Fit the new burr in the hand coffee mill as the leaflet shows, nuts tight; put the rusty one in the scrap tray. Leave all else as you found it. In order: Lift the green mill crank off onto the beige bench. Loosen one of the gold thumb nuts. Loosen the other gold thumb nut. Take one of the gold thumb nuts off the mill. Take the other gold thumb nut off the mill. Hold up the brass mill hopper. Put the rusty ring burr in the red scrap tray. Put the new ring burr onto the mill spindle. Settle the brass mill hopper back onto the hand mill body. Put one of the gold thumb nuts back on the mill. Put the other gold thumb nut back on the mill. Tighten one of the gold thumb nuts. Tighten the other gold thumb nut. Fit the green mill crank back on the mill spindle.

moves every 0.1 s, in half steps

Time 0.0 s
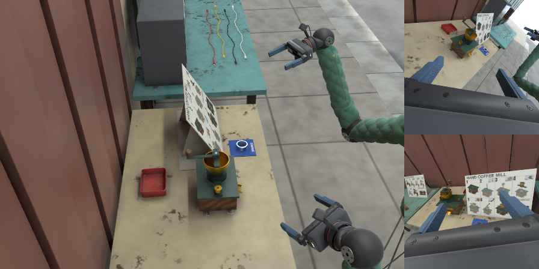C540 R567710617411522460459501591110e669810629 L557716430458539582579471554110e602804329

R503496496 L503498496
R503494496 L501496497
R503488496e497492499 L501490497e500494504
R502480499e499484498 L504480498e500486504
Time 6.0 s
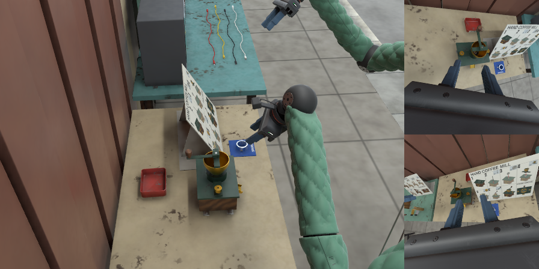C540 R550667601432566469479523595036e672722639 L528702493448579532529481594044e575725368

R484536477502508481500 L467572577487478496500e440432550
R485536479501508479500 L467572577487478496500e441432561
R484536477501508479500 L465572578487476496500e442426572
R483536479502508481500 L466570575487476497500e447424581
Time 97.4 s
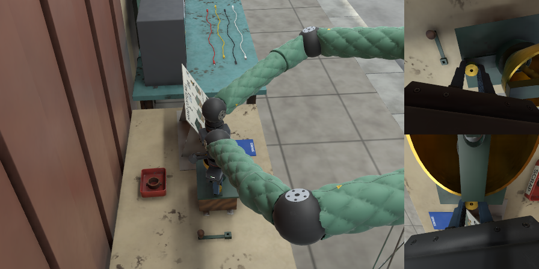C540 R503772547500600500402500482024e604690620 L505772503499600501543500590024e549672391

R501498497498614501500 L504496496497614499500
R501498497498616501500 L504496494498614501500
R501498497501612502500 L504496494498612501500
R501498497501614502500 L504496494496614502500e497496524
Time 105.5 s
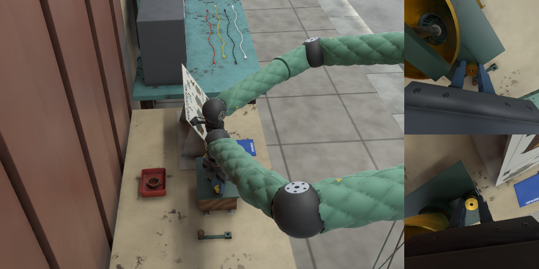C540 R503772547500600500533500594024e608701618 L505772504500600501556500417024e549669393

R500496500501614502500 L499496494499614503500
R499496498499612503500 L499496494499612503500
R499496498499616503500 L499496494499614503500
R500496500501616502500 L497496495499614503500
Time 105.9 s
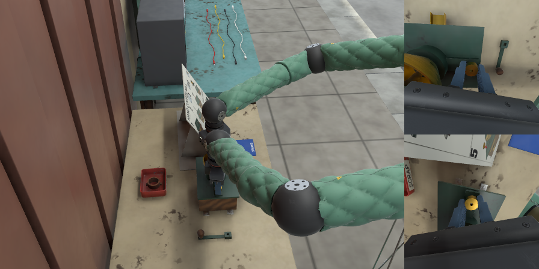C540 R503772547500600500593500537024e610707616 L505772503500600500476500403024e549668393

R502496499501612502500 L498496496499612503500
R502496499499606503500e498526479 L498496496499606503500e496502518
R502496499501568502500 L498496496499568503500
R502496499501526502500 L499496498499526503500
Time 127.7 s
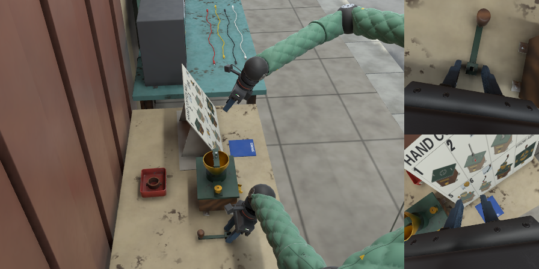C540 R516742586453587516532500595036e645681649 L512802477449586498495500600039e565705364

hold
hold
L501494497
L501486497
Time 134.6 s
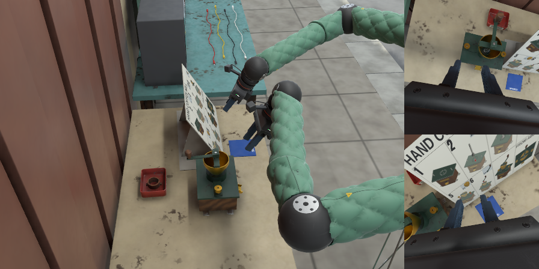C540 R516742585453587516532500595036e645681649 L529724509449586498497500600044e550669384

hold
hold
hold
hold
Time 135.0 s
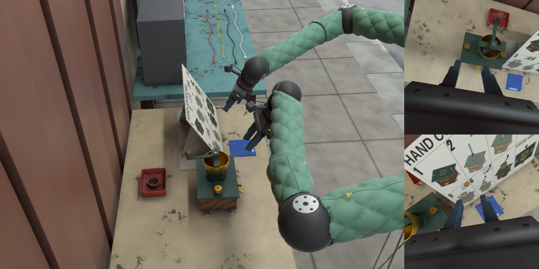C540 R516742586453587516532500595036e645681649 L529724509449586498497500600044e550669384

done
